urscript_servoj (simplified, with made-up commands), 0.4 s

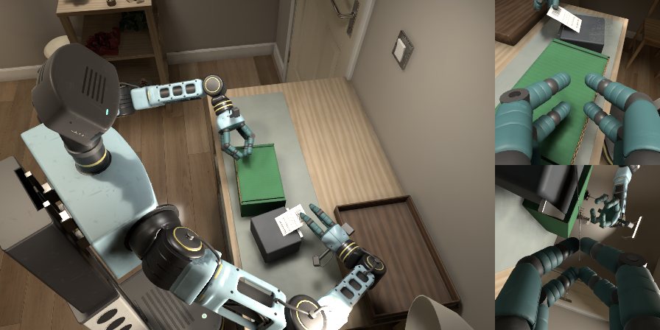R joints 45 60 -72 65 -13 81 41, 472 -254 124, 6 99 -11, -36 12 92, 0, tips 19 -5 132, 19 9 131, -19 8 131, -19 -5 131. L joints 39 33 -43 93 102 -75 28, 447 14 155, -19 -84 -52, -98 19 6, 14, tips 19 15 131, 19 -15 131, -19 -15 131, -19 15 131. Torso joints 713. Base. Camera -6 -526 1086, 38 43 -82, 77 -64 2
right: servoj([0.7897, 1.0525, -1.2489, 1.1292, -0.2224, 1.4113, 0.7114])
right: rq_move(255)
right: set_thumb([0.019, -0.005, 0.132])
right: set_index([0.019, 0.009, 0.131])
right: set_middle([-0.019, 0.008, 0.131])
right: set_ring([-0.019, -0.005, 0.131])
left: servoj([0.6744, 0.5768, -0.7572, 1.6314, 1.7791, -1.3070, 0.4805])
left: rq_move(224)
left: set_thumb([0.019, 0.015, 0.131])
left: set_index([0.019, -0.015, 0.131])
left: set_middle([-0.019, -0.015, 0.131])
left: set_ring([-0.019, 0.015, 0.131])
set_torso([0.713])
set_base([0.000, 0.000, 0.0000])

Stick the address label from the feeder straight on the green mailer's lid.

right: servoj([0.7993, 1.1752, -1.1896, 1.5862, -0.2305, 0.9756, 0.7363])
right: set_thumb([0.019, 0.006, 0.127])
right: set_index([0.019, -0.009, 0.123])
right: set_middle([-0.019, -0.006, 0.124])
right: set_ring([-0.019, 0.010, 0.124])
left: rq_move(223)
set_base([0.000, 0.000, -0.0002])
